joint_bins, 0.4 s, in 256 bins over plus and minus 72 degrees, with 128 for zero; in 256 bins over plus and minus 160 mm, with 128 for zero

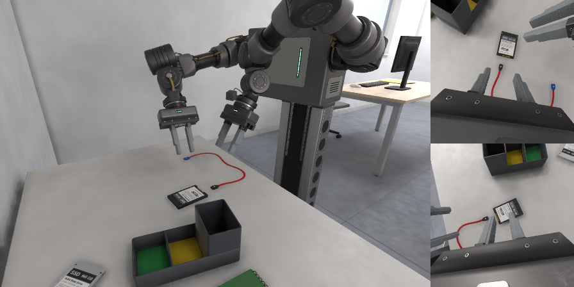R joints 77 13 -68 79 -73 -9 -104, 605 22 869, 15 52 -84, 96 -29 0, 28. L joints 111 4 -118 126 -70 -27 26, 494 76 866, 53 -3 -85, -7 -100 0, 50. Torso joints 639. Camera 951 549 1149, -61 -69 -39, -75 66 0

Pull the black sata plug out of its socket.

128 128 128 128 128 128 128 65 128 127 128 128 128 128 129 116 128
